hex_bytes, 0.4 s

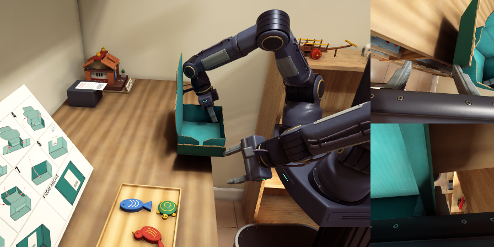R 142 540 1017, 41 91 -2, 6 0 100, 9. L 154 506 665, -56 69 47, -12 -62 77, 72. Base. Camera 1393, 3 49 87, 100 -5 0

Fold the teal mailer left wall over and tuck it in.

8028047FD800800800FFF7F5A7783683561793658D800800800
